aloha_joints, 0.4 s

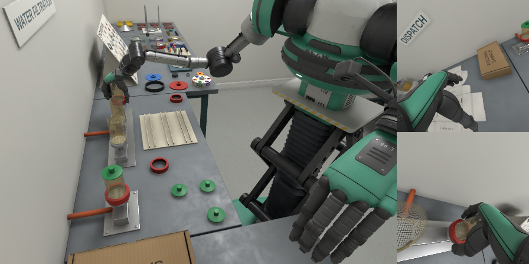R joints 11 36 12 90 6 -78 38, 469 -557 94, -5 -7 -100, 63 -77 2, 66, tips 14 6 125, 20 87 125, 4 87 125, -12 87 122, -27 88 109. L joints 102 82 -93 130 66 -69 52, 439 270 287, 1 0 -100, -100 0 -1, 96, tips 15 12 123, 21 -106 124, 4 -106 125, -13 -107 122, -28 -104 102. Torso joints 327. Camera 714 330 585, -48 -64 -60, -82 57 3
[1.772, 1.438, -1.620, 2.269, 1.148, -1.207, 0.910, 1.00, 0.015, 0.012, 0.123, 0.021, -0.106, 0.124, 0.004, -0.106, 0.125, -0.013, -0.107, 0.122, -0.028, -0.104, 0.102, 0.198, 0.629, 0.211, 1.570, 0.108, -1.368, 0.660, 0.69, 0.014, 0.006, 0.125, 0.020, 0.087, 0.125, 0.004, 0.087, 0.125, -0.012, 0.087, 0.122, -0.027, 0.088, 0.109, 0.327]

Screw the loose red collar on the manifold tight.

[1.772, 1.437, -1.621, 2.268, 1.147, -1.207, 0.911, 1.00, 0.015, 0.012, 0.123, 0.021, -0.106, 0.124, 0.004, -0.106, 0.125, -0.013, -0.107, 0.122, -0.028, -0.104, 0.102, 0.030, 0.843, 0.305, 1.475, 0.946, -1.054, -0.355, 0.69, 0.014, 0.006, 0.124, 0.021, 0.088, 0.125, 0.004, 0.087, 0.125, -0.012, 0.088, 0.122, -0.027, 0.089, 0.109, 0.327]
